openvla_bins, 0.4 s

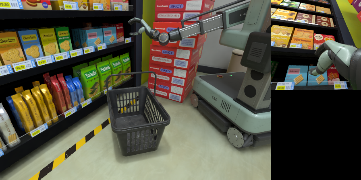R -30 -412 994, -96 11 24, -12 -99 -2, 61, tips 15 9 124, 21 84 125, 4 86 125, -12 85 122. Camera 707, 0 -89 -46

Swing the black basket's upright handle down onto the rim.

114 158 87 191 91 101 124 128 132 128 128 124 128 128 123 128 128 123 128
